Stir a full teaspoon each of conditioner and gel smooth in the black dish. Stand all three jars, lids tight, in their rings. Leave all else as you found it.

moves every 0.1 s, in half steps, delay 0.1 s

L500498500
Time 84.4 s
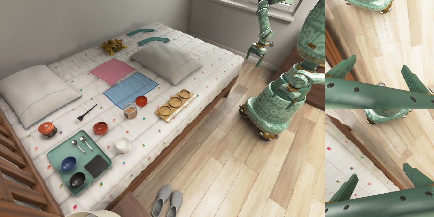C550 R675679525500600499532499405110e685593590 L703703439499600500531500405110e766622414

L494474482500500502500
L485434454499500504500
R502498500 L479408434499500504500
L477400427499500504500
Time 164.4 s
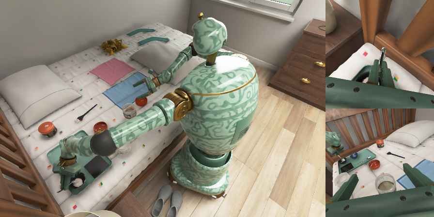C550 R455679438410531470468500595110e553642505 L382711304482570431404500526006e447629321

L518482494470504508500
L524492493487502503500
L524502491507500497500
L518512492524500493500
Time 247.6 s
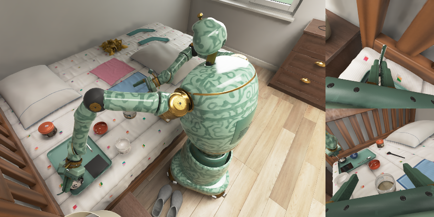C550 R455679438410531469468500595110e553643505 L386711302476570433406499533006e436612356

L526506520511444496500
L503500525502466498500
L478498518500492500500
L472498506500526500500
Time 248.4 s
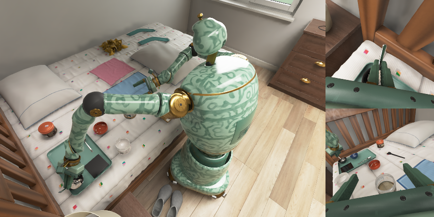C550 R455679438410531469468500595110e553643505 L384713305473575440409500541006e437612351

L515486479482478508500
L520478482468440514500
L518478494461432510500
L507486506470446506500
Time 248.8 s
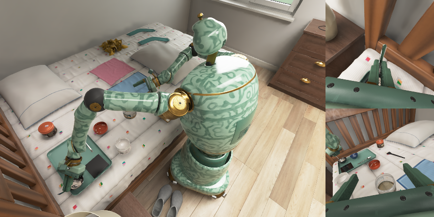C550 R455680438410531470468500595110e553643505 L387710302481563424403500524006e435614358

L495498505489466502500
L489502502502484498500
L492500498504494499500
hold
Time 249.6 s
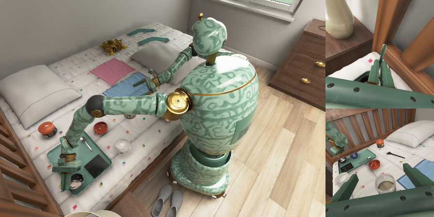C550 R455680438410531469468500595110e553643505 L384709303494559420400501508006e434622358

L466512513528558496500
L467512521524572493500
L475512529518574492500
L489508530514566491500e514466474
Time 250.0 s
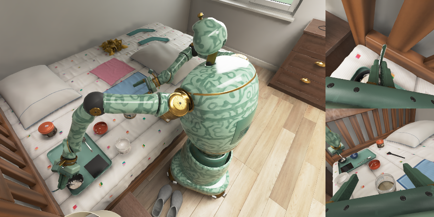C550 R455679438410531469468500595110e553643505 L378712306467571438412500547006e436615354

L509504523508548493500e518470457
L523502509504526499500e519478451
L528500486502496500500
L530498466500470502500
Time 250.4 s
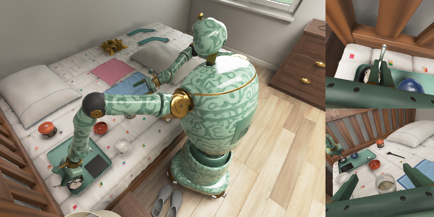C550 R455680438410531469468500595110e553643505 L380713309454576453428500570006e439609347

L527488461488448508500
L528482467477432513500
L522478484464430515500
L516480499461434510500
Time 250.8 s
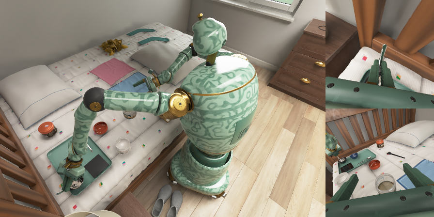C550 R455679438410531470468500595110e553643505 L385710302476563426405499531006e435615360

L503490505476452505500
L489500506498476500500
L477506503515506497500
L470510506526532495500
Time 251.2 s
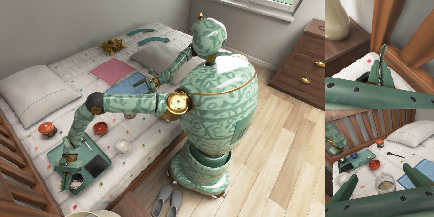C550 R455679438410531469468500595110e553643505 L384709303492557418400501510006e433622361

L466512513526556493500
L467512521524572493500
L475512529521574490500
L489510532515568489500
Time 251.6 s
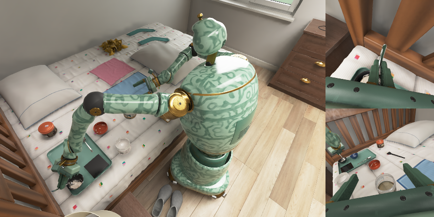C550 R455679438410531469468500595110e553643505 L377712306465571439413500550006e436614353

L508506518508550493500
L524502501505526497500
L532500474502486500500
L532496456497452503500
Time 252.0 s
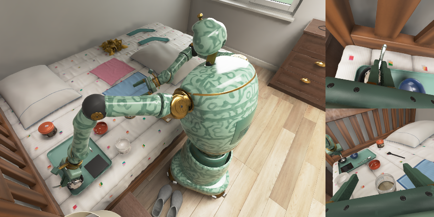C550 R455679438410531469468500595110e553643505 L380713307455576453428500569006e440608345

L528484463479430512500
L526474483463422521500
L516480499466434515500
L501492506483456504500
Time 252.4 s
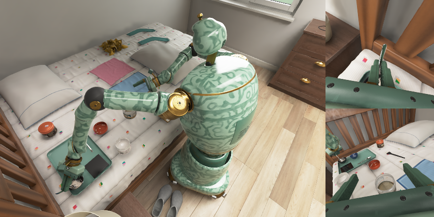C550 R455680438410531470468500595110e553643505 L385709302475562425405499531006e435614359

L484504507505494497500
L471512510520530494500
L466512515526558491500e510464473
Re502498498 L471514522525570489500e512464474
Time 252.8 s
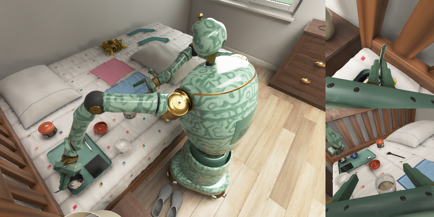C550 R455679438410531469468500595110e553643505 L379711304471568432408500540006e435615356

L485510523519564490500e515466467
L502510517512546490500
L514504501507518495500
L522500482502492500500
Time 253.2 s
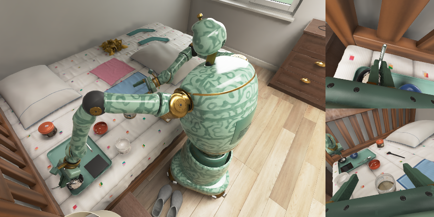C550 R455680438410531469468500595110e553643505 L378713308456575452427500568006e438610350

L522494476493470505500
L519488479486458509500
L515486489481458510500
L509488496484468509500
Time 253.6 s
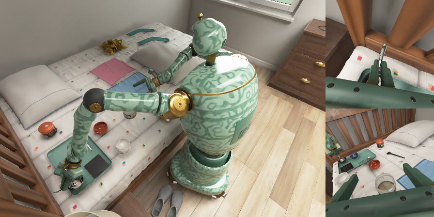C550 R455680438410531470468500595110e553643505 L382711303466569436412500547006e436613357

L500494502
L491500504500502500500
L489504506507516495500
L489504506511524494500
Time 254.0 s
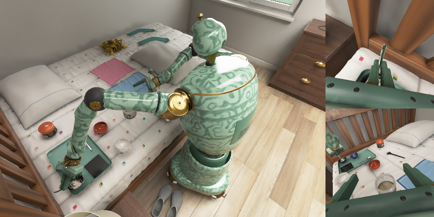C550 R455679438410531469468500595110e553643505 L381711304467567434411500545006e435614358

L492506507511522494500
L494506507509520496500
L492504507507524495500
L497504505508524493500
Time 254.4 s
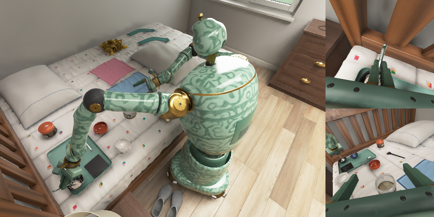C550 R455679438410531469468500595110e553643505 L379712306460573444418500558006e436612355

L507502497505510497500
L513496488500492502500
L517490485488472510500
L519484486479458514500
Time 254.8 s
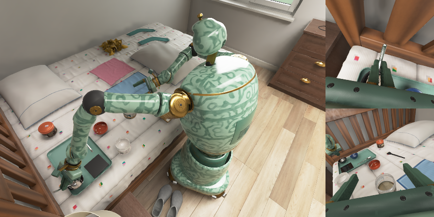C550 R455679438410531470468500595110e553643505 L381712304460572443418500557006e437611353

L514482493475454513500
L508484500477458509500
L506492501485472505500
hold
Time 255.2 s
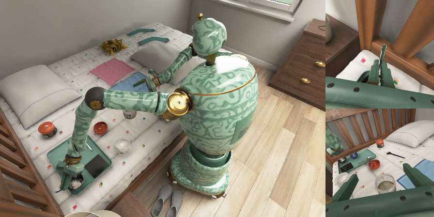C550 R455680438410531470468500595110e553643505 L383709303475559424405500532006e434617362

hold
hold
L491502504509508498500
L477508509515518495500e505488478
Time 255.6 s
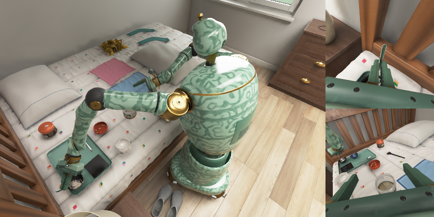C550 R455679438410531469468500595110e553643505 L383709303475559424405500531006e434617362

L468510516520540492500e505480475
Re500498500 L468512524521562488500e513468460
L482512529517572485500e524464415
L493508531513570488500e534470391
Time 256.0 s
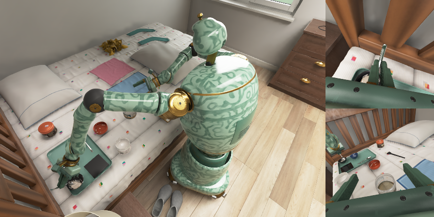C550 R455680438410531469468500595110e553643505 L376712307458571444421501561006e436613356

L513500527510552494500
L535488518505526497500
L539484488502494500500
L531490451500466502500
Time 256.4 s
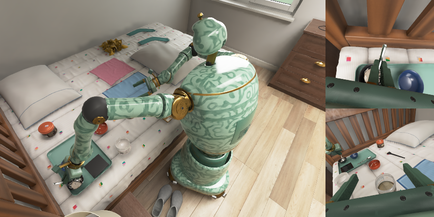C550 R455679438410531469468500595110e553642505 L380710312447575462442500582006e443606339

L520488443488444510500
L515476460471432522500
L511472480462430525500
L501480494465436519500
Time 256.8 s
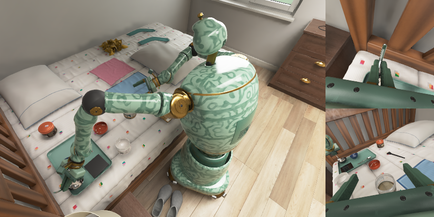C550 R455679438410531470468500595110e553642505 L384707302460564434414500552006e439607348

L488492508477456509500
L478498518494480501500
L469504520511508496500
L465512519527534489500
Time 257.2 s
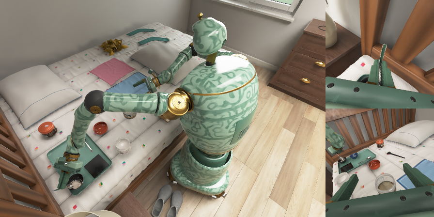C550 R455680438410531470468500595110e553642505 L381705304476553419404501528006e435617358

L466518523534558483500
L472522533535574481500
L489516541524574483500
L509510543513568488500
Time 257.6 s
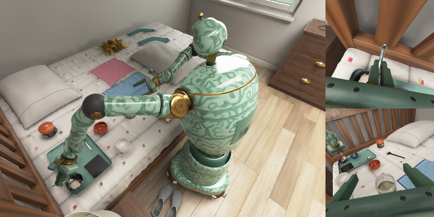C550 R455679438410531469468500595110e553642505 L374709309455572448425500566006e438610347

L527506526505550495500
L539508500502528498500
L535506471502498500500
L528502447500470502500
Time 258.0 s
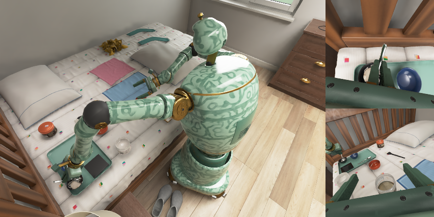C550 R455679438410531469468500595110e553642505 L380711313445576465447500585006e445606334

L518492445490446510500
L516480456475432521500
L511474476466430525500
L506476491465434521500
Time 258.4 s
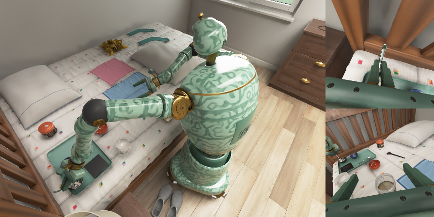C550 R455679438410531470468500595110e553642505 L383708302457565438418500557006e442608338

L495488505475452511500
L482498517491476504500
L471504518511506496500
L467510519527532489500
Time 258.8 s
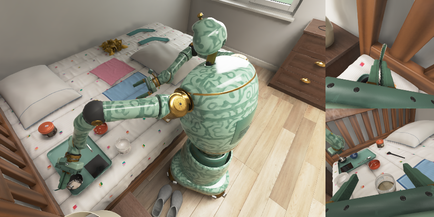C550 R455680438410531469468500595110e553642505 L380707304471555421406500535006e437617344

L468518526532556482500
L472520535531572480500
L487516540522576482500
L505508542513572488500
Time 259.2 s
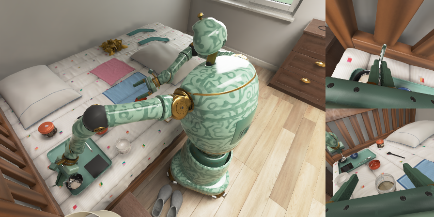C550 R455679438410531469468500595110e553642505 L374710310453572449427500568006e442613335

L523506525506552493500
L535508501503530497500
L533506472502500498500
L525502450500474500500
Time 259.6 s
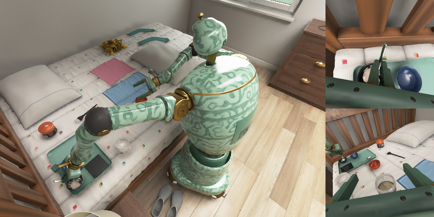C550 R455679438410531469468500595110e553642505 L379711313443576468452500587006e447608329

L518492447492450510500
L516482456481434521500
L514478474470430524500
L508478491464436523500
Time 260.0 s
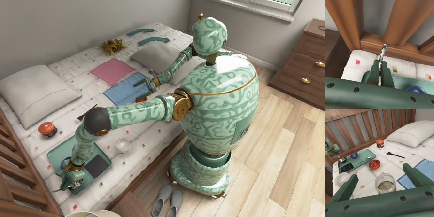C550 R455679438410531470468500595110e553642505 L382709303453567442423500563006e445609330

L499486504472450516500
L488494510489470506500
L479502514507498495500
L471510518523526489500
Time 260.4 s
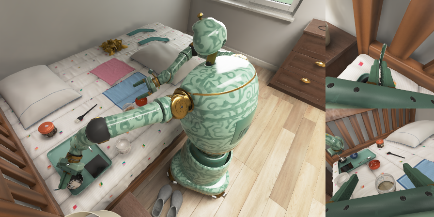C550 R455679438410531469468500595110e553642505 L380708305468555423408501539006e443623329

L468514524530550484500
L472516533529568482500
L484512537522574482500
L500508539513572486500
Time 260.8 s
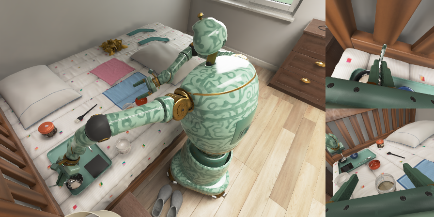C550 R455679438410531469468500595110e553642505 L374710310451571449429500570006e445616328

L517506526506556491500
L527506506503536497500
L524504495502518498500
L513502495
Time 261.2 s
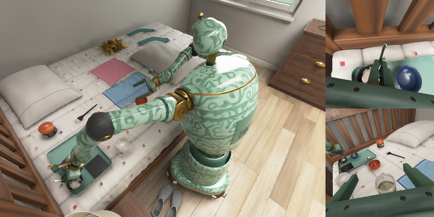C550 R455679438410531469468500595110e553642505 L378712314440575473458500591006e449609324

hold
hold
hold
L507498475500482500500
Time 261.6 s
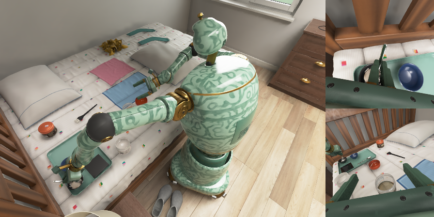C550 R455679438410531469468500595110e553642505 L378712314440576473458500591006e449609324

L513496452498464502500
L513488448489446512500
L515482460481434521500
L515480479472432527500
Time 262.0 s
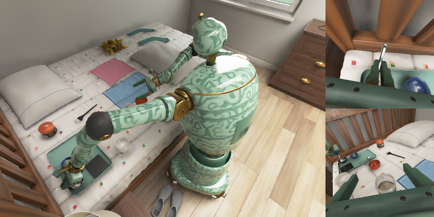C550 R455679438410531470468500595110e553642505 L380711305447571453434500575006e448610326

L511480494466438525500
L501486504474454517500
L486494507493472505500
L477504511511500494500
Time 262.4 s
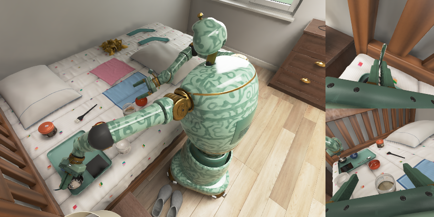C550 R455680438410531470468500595110e553642505 L381708304463553424410500544006e446624324

L471512518523528489500
L472514527526552483500
L474512533525568481500
L486510538518574481500
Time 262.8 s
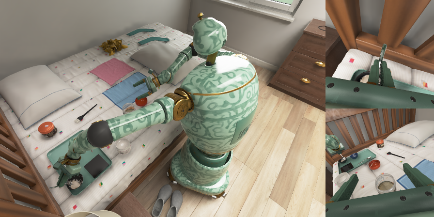C550 R455679438410531469468500595110e553642505 L375711308453567443423501564006e446621324

L500508537513570486500
L506504510505520495500
L505500477499464504500
L501492476488472516500
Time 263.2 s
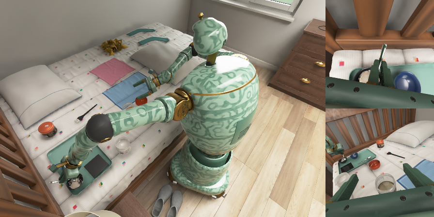C550 R455679438410531470468500595110e553642505 L374712312444574462444500583006e447612325

L498482498478518528500
L498478510479546532500
L503484503489550524500
L508496490498532508500
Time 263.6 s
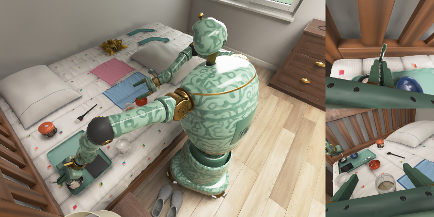C550 R455679438410531469468500595110e553642505 L374709311427557462453500589006e448614324

L512506480504506491500
L516510473509476479500
L521510470513450476500
L528510473515434479500
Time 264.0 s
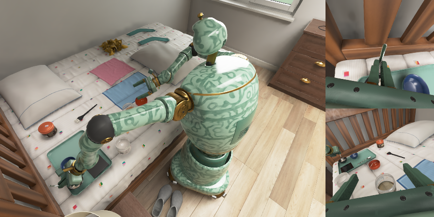C550 R455679438410531470468500595110e553642505 L377710306433564462451500587006e448612324

L535512481516428481500
L534510495515434487500
L528506514510448494500
L509502523503472497500
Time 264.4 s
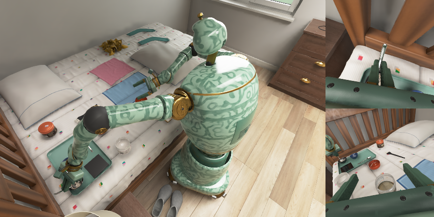C550 R455679438410531470468500595110e553642505 L383713304463575445416499555006e444611332

L484500525500500498500
L462498523498528502500
L451494518495554505500
L458488513487566512500e517500467
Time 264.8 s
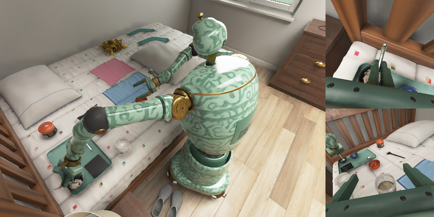C550 R455679438410531469468500595110e553642505 L378713309460574447420500560006e443613333

L479484514481564522500e531506443
L492482519479560530500e530510445
L499484514486554528500e525506458
L504492501494544517500
